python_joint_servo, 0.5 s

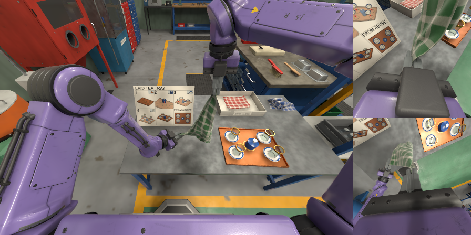R joints 143 26 60 86 89 124 18, 475 -141 1281, -3 -14 -99, -22 -96 14, 2. L joints 128 -6 20 122 -43 57 -35, 474 -18 973, 56 -66 -49, -81 -57 -16, 6. Torso joints 829. Base. Head 0 50. Camera 127 0 1541, 64 0 -77, 0 -100 0
right.servo_j([2.492, 0.451, 1.047, 1.508, 1.550, 2.161, 0.319])
right.gripper.move(0.002)
left.servo_j([2.226, -0.100, 0.352, 2.131, -0.755, 0.998, -0.614])
left.gripper.move(0.006)
torso.move(0.829)
base.move(0.000, 0.000, 0.000)
head.move(0.002, 0.872)

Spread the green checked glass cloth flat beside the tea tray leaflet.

right.servo_j([2.453, 0.551, 1.076, 1.627, 1.543, 2.025, 0.001])
right.gripper.move(0.005)
left.servo_j([2.471, -0.073, 0.336, 2.199, -0.723, 0.464, -0.435])
left.gripper.move(0.000)
